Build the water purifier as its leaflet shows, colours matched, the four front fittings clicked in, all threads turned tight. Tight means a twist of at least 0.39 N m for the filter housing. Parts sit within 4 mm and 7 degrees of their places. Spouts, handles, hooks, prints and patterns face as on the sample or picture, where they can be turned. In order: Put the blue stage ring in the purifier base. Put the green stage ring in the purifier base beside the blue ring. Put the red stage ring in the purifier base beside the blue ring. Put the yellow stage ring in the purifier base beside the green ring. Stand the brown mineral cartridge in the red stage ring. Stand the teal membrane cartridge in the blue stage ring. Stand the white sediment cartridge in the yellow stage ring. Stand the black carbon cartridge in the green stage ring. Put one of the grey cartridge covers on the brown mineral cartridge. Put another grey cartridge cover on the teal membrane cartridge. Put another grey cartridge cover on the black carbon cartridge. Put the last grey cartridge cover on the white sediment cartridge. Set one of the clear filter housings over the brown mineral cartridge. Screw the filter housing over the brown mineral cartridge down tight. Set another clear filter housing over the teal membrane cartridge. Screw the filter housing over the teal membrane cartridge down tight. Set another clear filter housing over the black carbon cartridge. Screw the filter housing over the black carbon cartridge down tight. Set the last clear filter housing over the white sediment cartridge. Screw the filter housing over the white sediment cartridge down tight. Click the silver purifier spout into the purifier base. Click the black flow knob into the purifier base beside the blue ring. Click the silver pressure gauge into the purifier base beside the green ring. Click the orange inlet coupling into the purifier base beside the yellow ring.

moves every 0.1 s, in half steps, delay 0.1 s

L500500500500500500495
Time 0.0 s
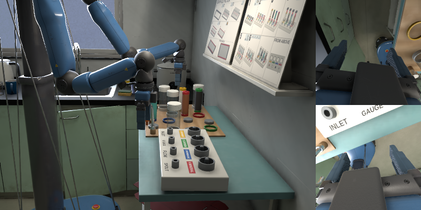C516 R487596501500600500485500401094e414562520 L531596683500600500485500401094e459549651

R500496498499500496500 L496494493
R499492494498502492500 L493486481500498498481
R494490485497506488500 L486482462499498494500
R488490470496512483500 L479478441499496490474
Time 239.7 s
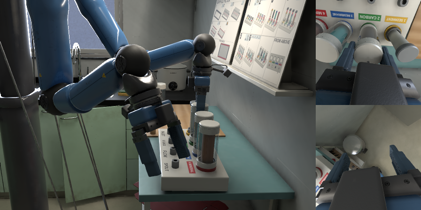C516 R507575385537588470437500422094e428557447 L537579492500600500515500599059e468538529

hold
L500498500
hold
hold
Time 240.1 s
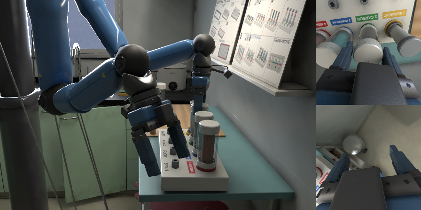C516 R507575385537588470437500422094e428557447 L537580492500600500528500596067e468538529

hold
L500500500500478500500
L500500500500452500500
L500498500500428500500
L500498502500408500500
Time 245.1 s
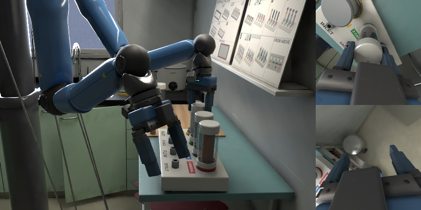C516 R507575385537588470437500422094e428557447 L537580492500600500568500426060e468538529

L498500500500602500500
L498500500500602500500
L498500500500600500500
L498500500500600500500
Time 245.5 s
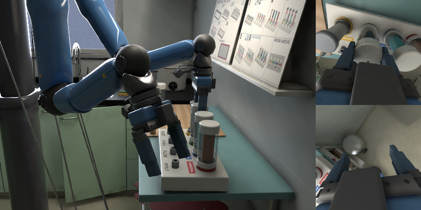C516 R507575385537588470437500422094e428557447 L537580492500600500496500400060e468538529

L498500500500602500500
L498500500500602500500
L498500500500602500500
L498500502500602500500
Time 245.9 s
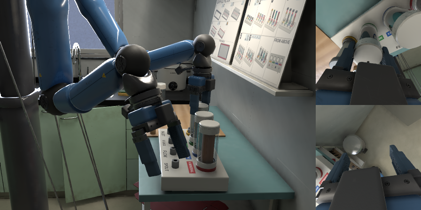C516 R507575385537588470437500422094e428557447 L537580492500600500427500431060e468538529

L498500502500602500500
L498500500500602500500
L498500500500602500500
L498500500500602500500
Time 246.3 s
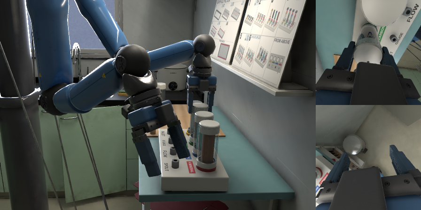C516 R507575385537588470437500422094e428557447 L537580492500600500400500503060e468539529

L498500502500602500500
L498500502500602500500
L498500502500602500500
L500500500500602500500
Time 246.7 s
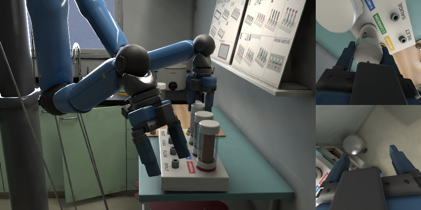C516 R507575385537588470437500422094e428557447 L537580492500600500431500573060e468539530

L500500500500602500500
L500500500500598500510
L500500500500580500507
L500500502500558500500
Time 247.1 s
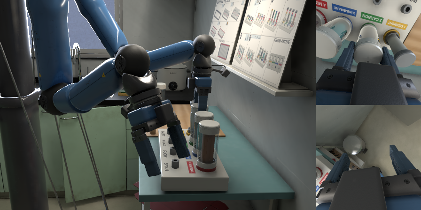C516 R507575385537588470437500422094e428557447 L537580492500600500501500600060e468539529

L498500502500532500500
L498498500
hold
hold
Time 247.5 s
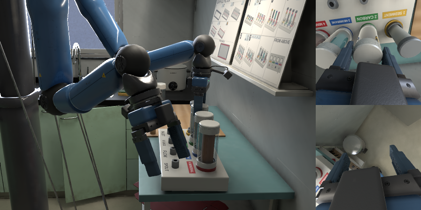C516 R507575385537588470437500422094e428557447 L537580493500600500529500596067e468539530

hold
hold
L500500500500478500500
L500500500500452500500
L500500500500428500500
